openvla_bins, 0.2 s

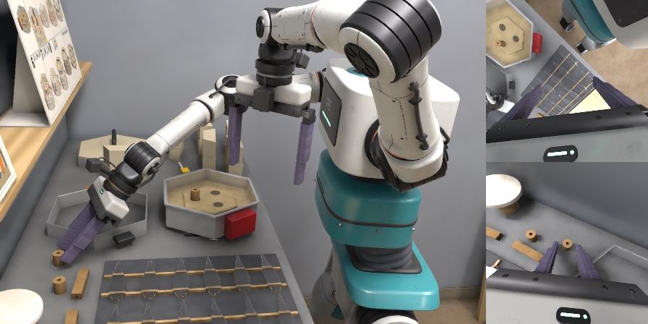R -386 192 1000, -64 77 0, -46 -39 80, 44. L 43 10 874, -7 91 40, 86 25 -44, 128. Base. Camera 1493, 7 -91 -40

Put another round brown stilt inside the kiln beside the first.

123 134 128 128 128 128 88 128 128 128 128 128 128 255 128 128 128
